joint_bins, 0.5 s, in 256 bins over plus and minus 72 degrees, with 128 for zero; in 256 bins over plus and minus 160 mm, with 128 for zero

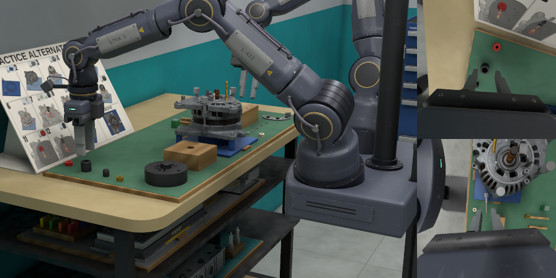R joints 3 15 15 112 -3 55 -87, 385 -114 130, -4 36 -93, 98 18 3, 20. L joints 3 46 -16 62 -9 68 1, 590 348 67, 0 0 -100, 20 -98 0, 38. Torso joints 498. Base. Camera -387 1596 547, 44 -85 -28, -89 -46 1

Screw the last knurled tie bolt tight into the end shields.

140 143 128 136 142 107 113 46 128 128 128 128 128 128 128 89 128 128 128 128
